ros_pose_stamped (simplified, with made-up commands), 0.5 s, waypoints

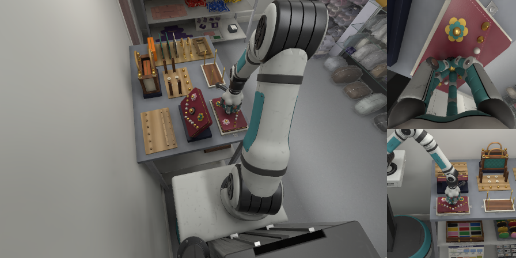R 517 -135 66, 0 0 -100, -30 -95 0, 13, tips 0 -14 146, 13 -7 146, 12 9 146, -6 14 145, -14 -1 146. Base. Head -12 60. Camera 7 173 825, 49 -10 -87, -21 -98 0
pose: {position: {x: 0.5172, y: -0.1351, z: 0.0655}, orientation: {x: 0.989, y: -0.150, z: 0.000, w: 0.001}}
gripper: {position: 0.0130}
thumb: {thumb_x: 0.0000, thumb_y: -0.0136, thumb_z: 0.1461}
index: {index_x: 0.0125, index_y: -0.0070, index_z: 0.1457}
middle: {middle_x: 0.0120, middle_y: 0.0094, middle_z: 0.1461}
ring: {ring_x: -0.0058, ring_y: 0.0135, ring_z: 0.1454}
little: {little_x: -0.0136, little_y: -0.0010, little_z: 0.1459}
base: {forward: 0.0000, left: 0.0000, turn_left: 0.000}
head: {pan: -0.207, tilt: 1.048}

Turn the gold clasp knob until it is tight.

pose: {position: {x: 0.5169, y: -0.1350, z: 0.0646}, orientation: {x: 0.908, y: -0.420, z: -0.001, w: 0.001}}
gripper: {position: 0.0000}
thumb: {thumb_x: 0.0000, thumb_y: -0.0091, thumb_z: 0.1434}
index: {index_x: 0.0068, index_y: -0.0028, index_z: 0.1425}
middle: {middle_x: 0.0025, middle_y: 0.0095, middle_z: 0.1437}
ring: {ring_x: -0.0078, ring_y: 0.0053, ring_z: 0.1427}
little: {little_x: -0.0048, little_y: -0.0077, little_z: 0.1419}
base: {forward: 0.0001, left: -0.0002, turn_left: 0.000}
